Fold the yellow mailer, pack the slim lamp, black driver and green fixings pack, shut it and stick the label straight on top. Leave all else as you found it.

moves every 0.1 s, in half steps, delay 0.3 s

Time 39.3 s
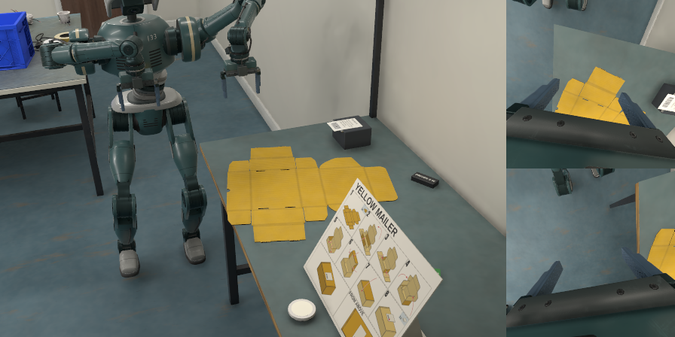C531 R390714715500600500597500526110e317671732 L477720745499600500596501526110e487652818

B538463514
B537465514
B536466514
B534468513
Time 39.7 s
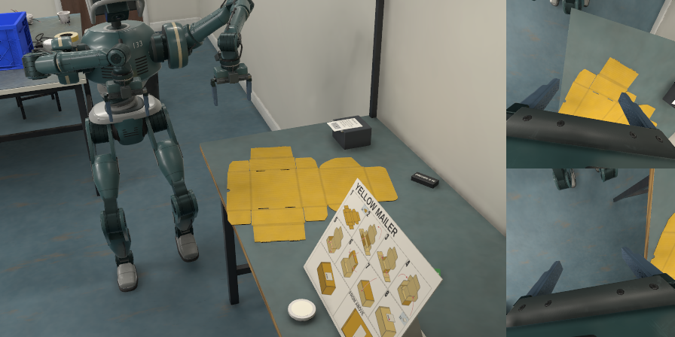C531 R384714696500600500595500530110e311671709 L469720729499600500595501530110e476652803

B531470512
B529472510
B527474510
B525476509
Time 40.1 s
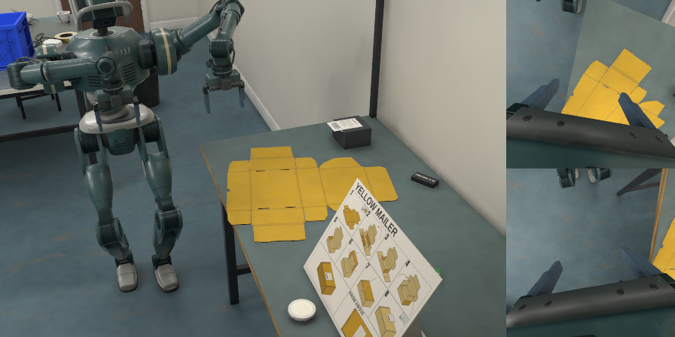C531 R379714678500600500594500534110e306671689 L463720715499600500594501534110e467652789

B522478509
B519481507
B516484506
B514487505
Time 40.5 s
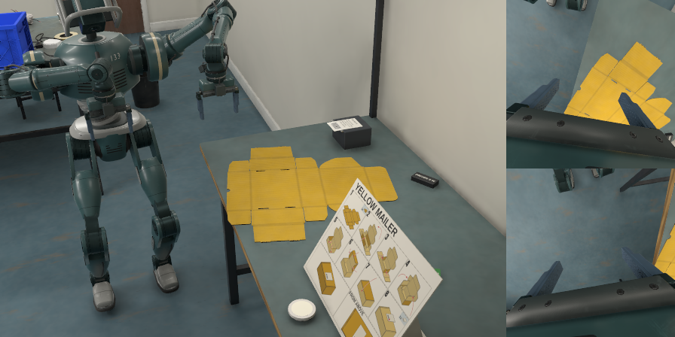C531 R376714664500600500593500537110e302671673 L459720704499600500593500537110e461652778

B512489505
B509492503
B505494502
hold
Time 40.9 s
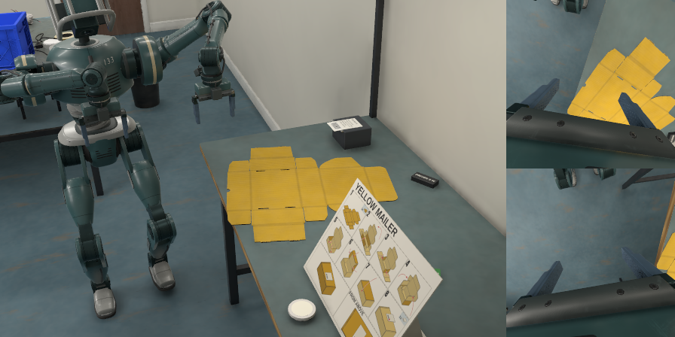C531 R375714656500600500592500538110e300671663 L457720697499600500592501539110e457652771

B503498504
B509496512
B517493522
B524489532
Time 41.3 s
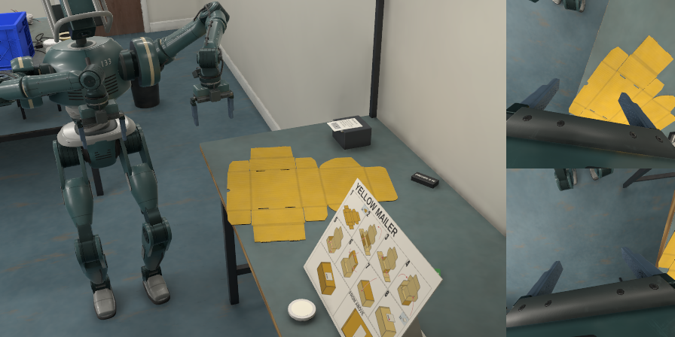C531 R374714653500600500592500539110e300671660 L456720694499600500592500539110e456652768

B531486542
B537484551
B544482559
B549480565
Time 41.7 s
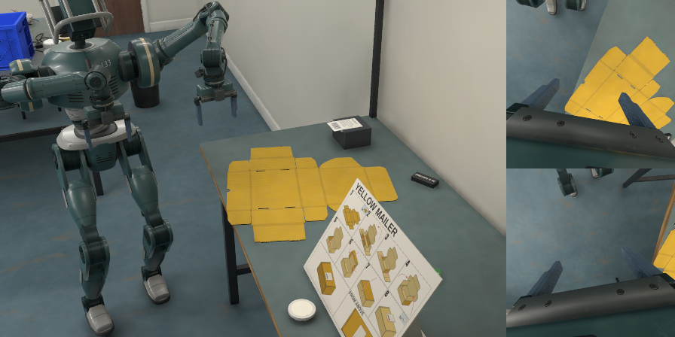C531 R380714649500600500590500544110e306671651 L460720695500600500590501545110e455652769

B553478571
B557477576
B560476581
B562476583
